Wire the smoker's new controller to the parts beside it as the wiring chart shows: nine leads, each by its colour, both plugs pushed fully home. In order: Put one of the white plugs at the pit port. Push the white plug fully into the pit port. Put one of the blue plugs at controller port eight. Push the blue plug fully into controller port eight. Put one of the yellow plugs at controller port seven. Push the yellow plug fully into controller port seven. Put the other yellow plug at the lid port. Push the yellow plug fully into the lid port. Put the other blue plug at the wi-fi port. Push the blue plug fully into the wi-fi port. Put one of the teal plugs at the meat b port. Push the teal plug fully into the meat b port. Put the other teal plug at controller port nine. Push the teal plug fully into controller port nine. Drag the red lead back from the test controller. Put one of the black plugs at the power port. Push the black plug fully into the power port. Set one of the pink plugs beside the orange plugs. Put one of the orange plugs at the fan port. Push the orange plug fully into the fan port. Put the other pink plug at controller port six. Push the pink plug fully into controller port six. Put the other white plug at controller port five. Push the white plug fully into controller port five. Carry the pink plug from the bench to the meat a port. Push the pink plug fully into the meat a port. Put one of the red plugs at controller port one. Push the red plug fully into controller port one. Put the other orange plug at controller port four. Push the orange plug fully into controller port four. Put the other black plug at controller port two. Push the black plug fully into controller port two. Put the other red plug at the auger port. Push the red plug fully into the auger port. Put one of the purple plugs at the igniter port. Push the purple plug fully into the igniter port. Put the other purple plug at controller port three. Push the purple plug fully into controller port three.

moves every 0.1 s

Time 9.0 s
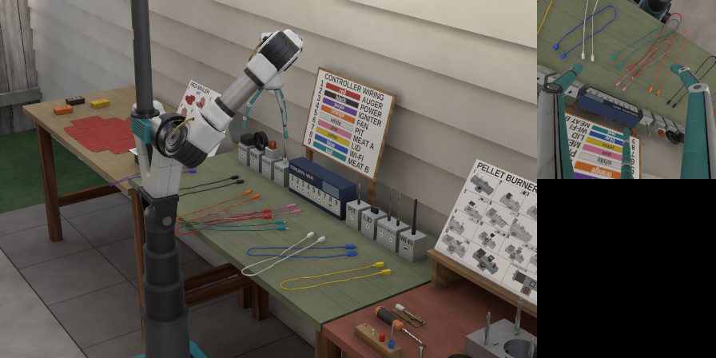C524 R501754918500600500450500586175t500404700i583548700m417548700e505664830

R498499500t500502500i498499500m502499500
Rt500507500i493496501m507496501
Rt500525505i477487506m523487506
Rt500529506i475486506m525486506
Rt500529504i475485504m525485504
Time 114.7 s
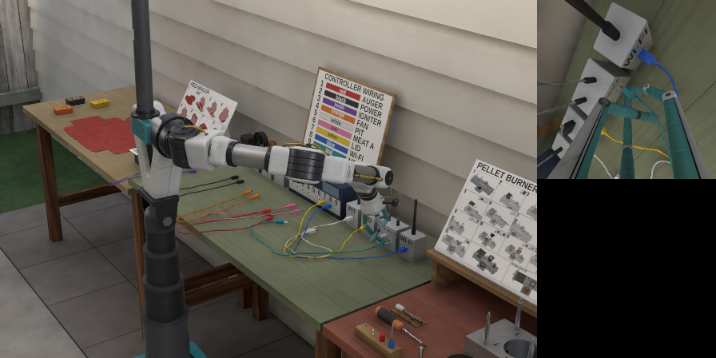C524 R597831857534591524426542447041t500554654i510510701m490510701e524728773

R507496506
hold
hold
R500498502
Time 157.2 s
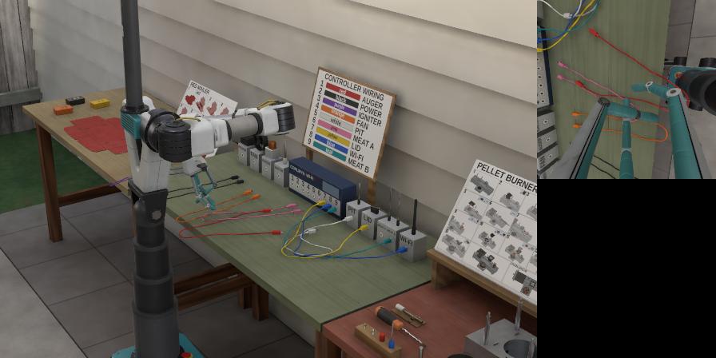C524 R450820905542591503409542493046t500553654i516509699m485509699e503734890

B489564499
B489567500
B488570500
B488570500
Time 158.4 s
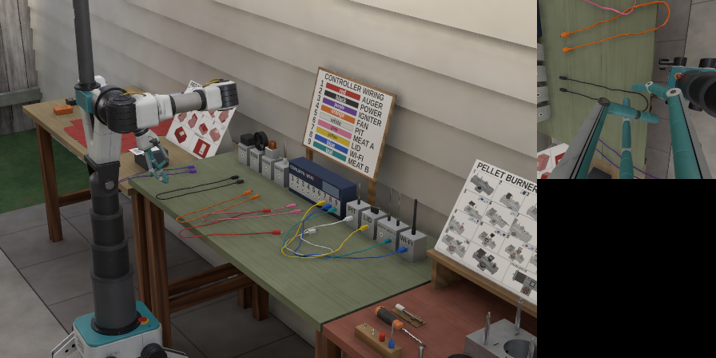C524 R403820961542591503410542494046t500553654i516509699m485509699e458734944

hold
hold
hold
hold
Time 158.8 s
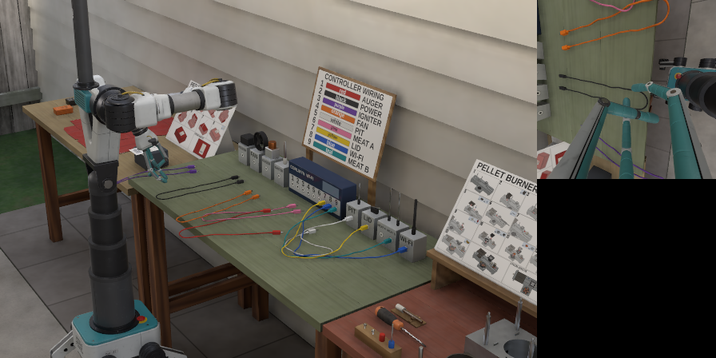C524 R402820961542591503409542494046t500553654i516509699m485509699e457734944

hold
hold
hold
hold
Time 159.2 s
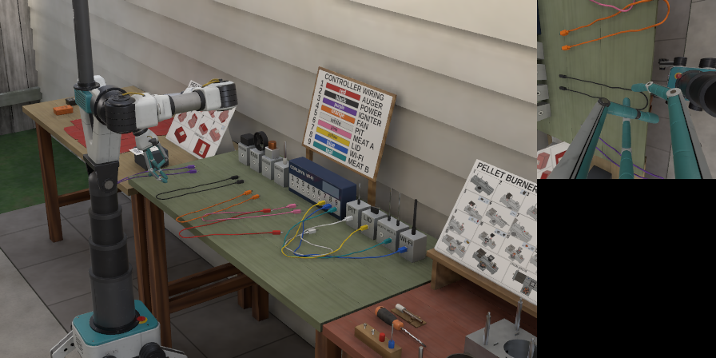C524 R402820962542591503409542494046t500553654i516509699m485509699e457734945

hold
hold
R505499506
R513500513500499500500
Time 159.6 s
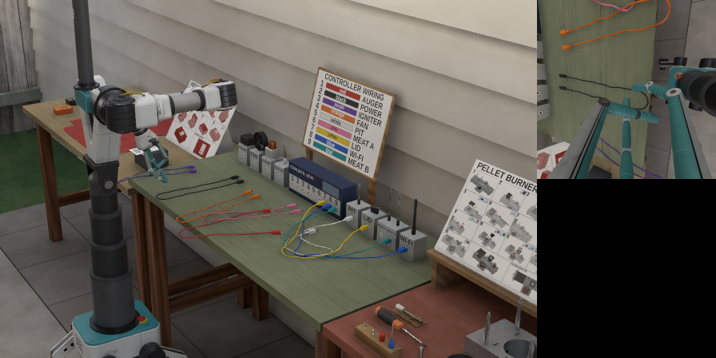C524 R403820962542591503409542494046t500553654i516509699m485509699e457734945

R524500522500496500500
R533501528500493500500
R541501535500490500500
R546501540500489500500e516482466
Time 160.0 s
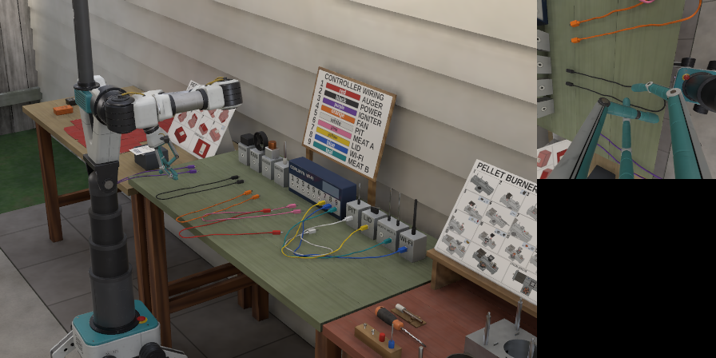C524 R413821971541591506410542487046t500553654i516509699m485509699e462730938

R550500544500488499500e516481468
R552501546501488499500e513484469
R553501546501488500500e512489472
R553501546501488500500e510491474
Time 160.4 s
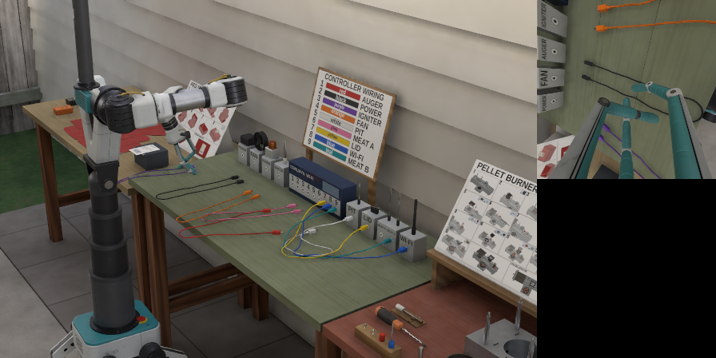C524 R429821986540591511412542476046t500553654i516509699m485509699e466725929

R553501546501488500500
R553503546501488499500
R551507545501488499500
R549512542501488499500
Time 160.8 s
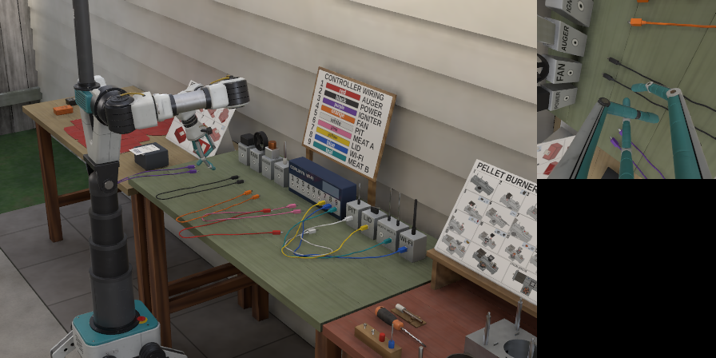C524 R446823999539591516416542465046t500553654i516509699m485509699e468724923

R541518534500489500500
R533522526500491500500e502513497
R523522517
R514518510501497499500
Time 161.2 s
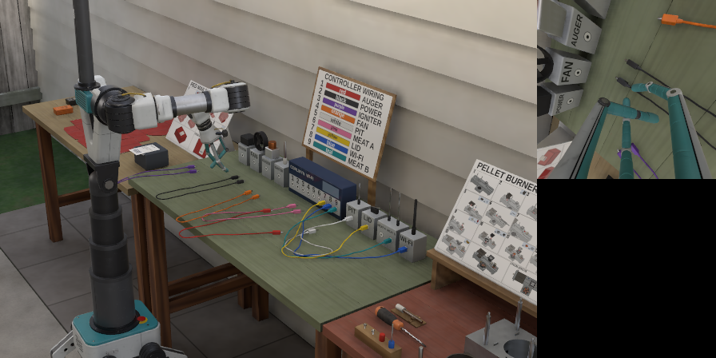C524 R456830999537591519420541458046t500553654i516509699m485509699e468728923

R507511505
hold
R500502501
R499500501
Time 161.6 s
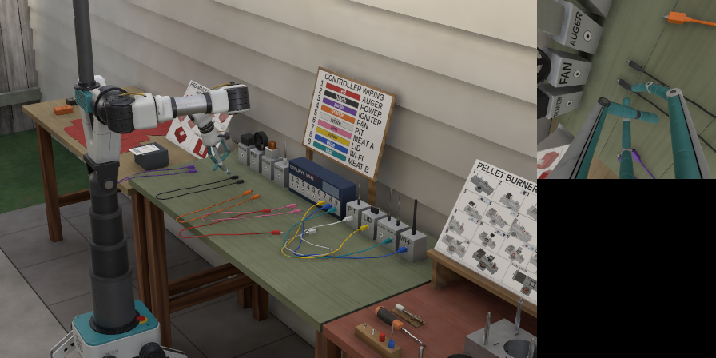C524 R458832999538591520420542457046t500553654i516509699m485509699e468730923

hold
hold
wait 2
R506502504
R513506508
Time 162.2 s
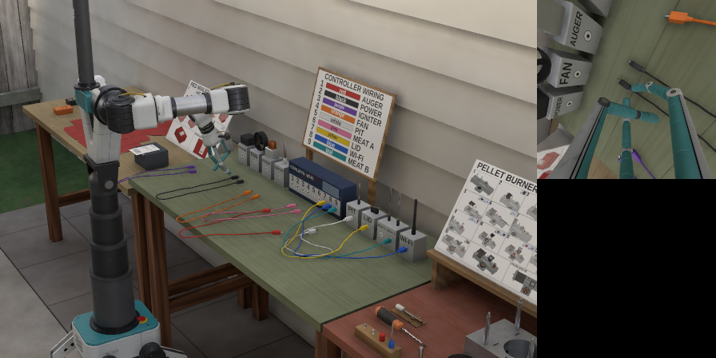C524 R459832999538591520420543457046t500553654i516509699m485509699e468730923

R516514510500499500500
R514519509
R509519506
R504515503
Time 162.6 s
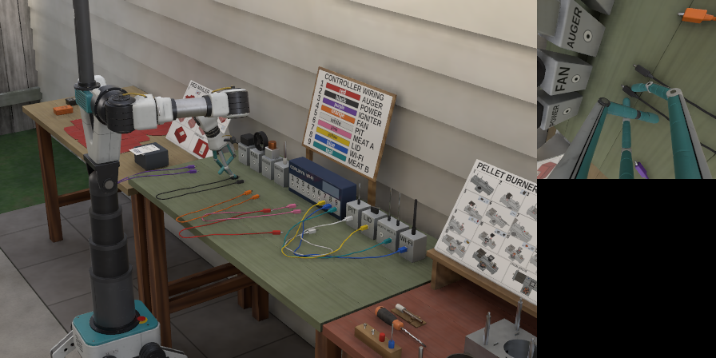C524 R463838999537591520420542457046t500553654i516509699m485509699e468734924

R500509501500500500500
hold
R499501500
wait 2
Ri494497501m505497501
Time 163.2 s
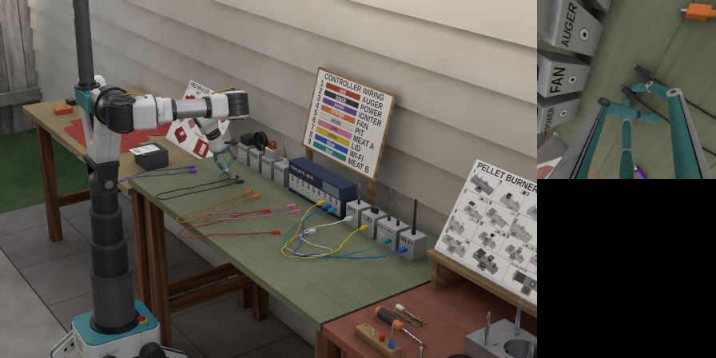C524 R463840999537591520420542457046t500553654i516509699m485509699e468735924

hold
Ri494497501m506497501
Ri492496499m508496499
Ri491496498m509496498
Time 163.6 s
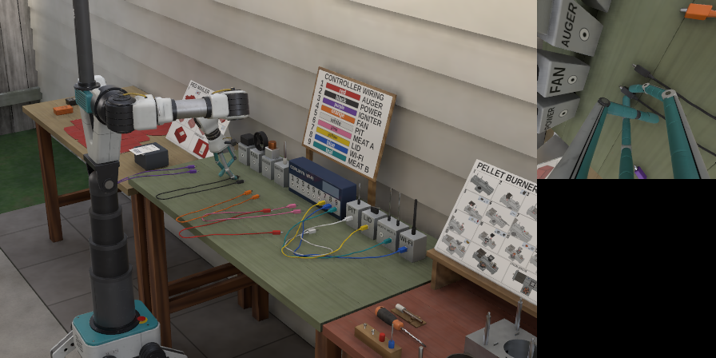C524 R463840999537591520420542457039t500553654i511505701m489506701e468735924

Ri489496497m511495497
Ri487497496m513496496
Ri485498495m514498495
Ri484500495m516500495
